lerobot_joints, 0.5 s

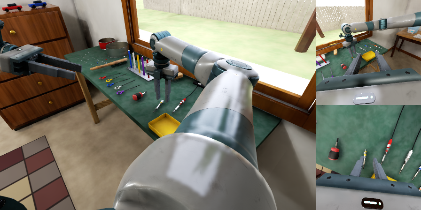R joints 77 26 -75 66 -105 93 -117, 760 -219 48, 0 0 -100, -41 -91 0, 36. L joints 43 27 -17 118 -87 79 -16, 569 37 282, 11 -93 -35, -98 -15 11, 53. Torso joints 641. Camera 110 -277 516, 78 10 -62, 9 -99 -5
{"right_j1.pos": 77.4, "right_j2.pos": 25.7, "right_j3.pos": -75.4, "right_j4.pos": 66.2, "right_j5.pos": -104.8, "right_j6.pos": 93.1, "right_j7.pos": -117.4, "right_grip.pos": 28, "left_j1.pos": 42.5, "left_j2.pos": 27.1, "left_j3.pos": -16.8, "left_j4.pos": 117.8, "left_j5.pos": -86.8, "left_j6.pos": 79.2, "left_j7.pos": -16.1, "left_grip.pos": 41, "t1.pos": 641.4}

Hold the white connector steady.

{"right_j1.pos": 76.5, "right_j2.pos": 40.6, "right_j3.pos": -73.0, "right_j4.pos": 79.1, "right_j5.pos": -106.9, "right_j6.pos": 93.3, "right_j7.pos": -117.3, "right_grip.pos": 28, "left_j1.pos": 42.6, "left_j2.pos": 14.8, "left_j3.pos": -29.6, "left_j4.pos": 114.5, "left_j5.pos": -114.7, "left_j6.pos": 74.9, "left_j7.pos": 7.6, "left_grip.pos": 25, "t1.pos": 641.6}
